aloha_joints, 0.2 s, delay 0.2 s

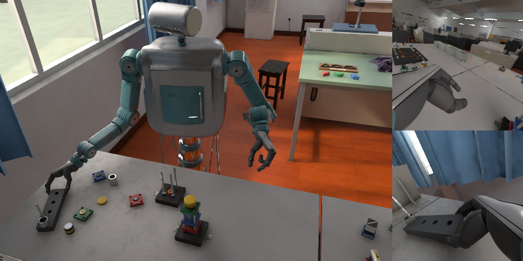R joints -1 11 26 87 5 -20 78, 485 -497 829, 84 19 -51, 22 -98 0, 54, tips 15 13 124, 21 82 126, 4 82 125. L joints -8 28 12 137 14 -67 86, 454 332 1019, 64 -45 -62, -58 -82 0, 11, tips 15 -28 124, 15 -66 125, 6 -44 74. Torso joints 358. Base. Camera 1362 271 1770, -82 -14 -55, -15 99 -4
[-0.141, 0.483, 0.217, 2.396, 0.245, -1.161, 1.498, 0.12, 0.015, -0.028, 0.124, 0.015, -0.066, 0.125, 0.006, -0.044, 0.074, -0.021, 0.185, 0.447, 1.518, 0.095, -0.346, 1.361, 0.56, 0.015, 0.013, 0.124, 0.021, 0.082, 0.126, 0.004, 0.082, 0.125, 0.358, 0.000, 0.000, 0.000]

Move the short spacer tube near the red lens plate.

[-0.141, 0.482, 0.218, 2.396, 0.245, -1.160, 1.498, 0.12, 0.015, -0.028, 0.124, 0.015, -0.066, 0.125, 0.007, -0.044, 0.074, -0.014, 0.185, 0.442, 1.469, 0.109, -0.276, 1.364, 0.41, 0.018, 0.052, 0.113, 0.020, 0.056, 0.121, 0.004, 0.068, 0.122, 0.358, 0.000, 0.000, 0.000]
